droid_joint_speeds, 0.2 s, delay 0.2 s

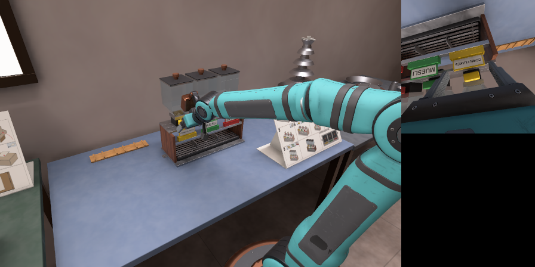R joints 6 -18 127 -14 26 18, 609 -83 183, 69 -18 -70, 25 97 0, 92. Base. Camera -47 526 668, 60 -62 -50, -72 -69 -1

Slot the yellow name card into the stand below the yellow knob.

[-0.01, -0.07, -0.08, 0.07, 0.14, -0.10, 0.17, 0.000, 0.000, 0.00]
